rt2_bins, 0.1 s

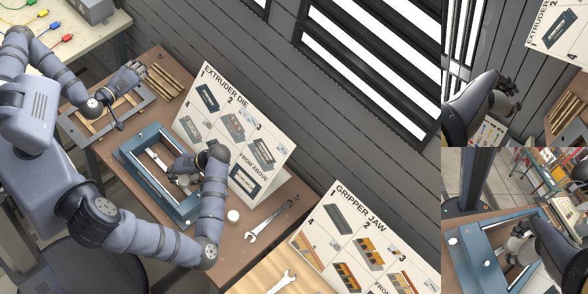R 428 -111 918, 0 0 -100, -60 80 0, 42, tips 15 18 124, 24 75 126, 6 76 126, -10 40 65, -21 39 59. L 520 235 1051, 71 41 -58, -69 26 -67, 20, tips 15 -29 124, 21 -64 125, 4 -64 125, -12 -65 121, -28 -66 109. Base. Camera -118 -780 2677, 36 34 -87, 76 -65 6

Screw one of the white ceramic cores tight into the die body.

0 128 128 128 128 129 153 161 128 130 128 128 126 128 128 126 128 128 128 128 128 128 128 128 128 128 128 128 128 202 128 128 128 128 128 128 128 128 128 128 128 128 128 128 128 128 128 128
